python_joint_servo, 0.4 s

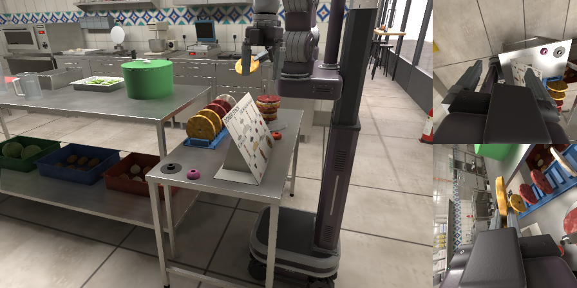R joints 68 14 32 135 -96 -65 62, 317 -287 1087, 80 43 -43, -11 -59 -80, 14. L joints 77 6 -10 132 0 46 -9, 126 477 1169, 2 10 -99, 93 -36 -1, 94. Torso joints 791. Base. Camera -49 1300 1328, 33 -85 -41, -94 -35 -3
right.servo_j([1.185, 0.243, 0.557, 2.349, -1.674, -1.129, 1.079])
right.gripper.move(0.014)
left.servo_j([1.351, 0.104, -0.172, 2.312, 0.004, 0.797, -0.157])
left.gripper.move(0.094)
torso.move(0.791)
base.move(0.000, 0.000, 0.000)

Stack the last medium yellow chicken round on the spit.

right.servo_j([1.728, 0.569, 0.491, 2.157, -2.126, -1.395, 1.403])
right.gripper.move(0.000)
left.servo_j([1.350, 0.103, -0.172, 2.314, 0.003, 0.794, -0.155])
